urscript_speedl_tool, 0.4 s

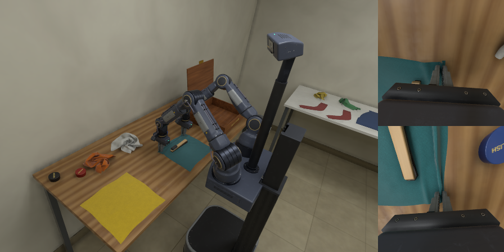R 64 993 1397, 0 100 0, -82 0 57, 7. L -85 993 1189, -1 100 1, -81 -1 58, 7. Base. Camera 1006, 6 55 83, 99 -11 0

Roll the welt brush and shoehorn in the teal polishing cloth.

speedl(in_tool([-0.001, -0.002, -0.007, -0.02, 0.00, 0.00]), a=5) # right
rq_move(241) # right
speedl(in_tool([-0.001, -0.001, -0.008, 0.00, 0.00, 0.00]), a=5) # left
rq_move(242) # left
set_base([0.000, 0.000, 0.000])
